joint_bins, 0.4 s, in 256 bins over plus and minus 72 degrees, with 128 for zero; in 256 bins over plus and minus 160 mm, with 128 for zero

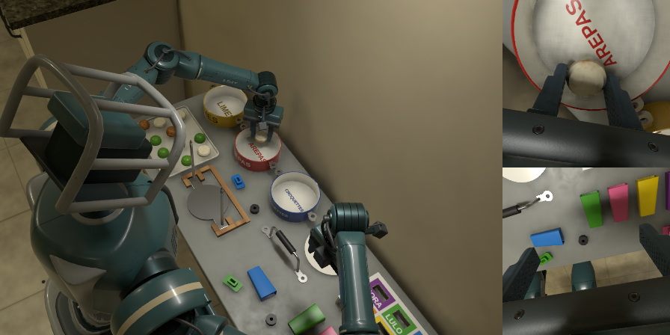R joints 98 58 -87 116 -82 97 -120, 401 -239 247, 1 0 -100, -2 -100 0, 110. L joints 88 35 -114 62 -79 68 -113, 575 288 56, 0 0 -100, -67 75 0, 41. Torso joints 396. Base. Camera -15 -524 1214, 34 50 -80, 85 -52 4

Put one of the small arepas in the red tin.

128 128 128 128 128 128 128 255 122 125 128 122 128 125 126 92 128 128 128 128
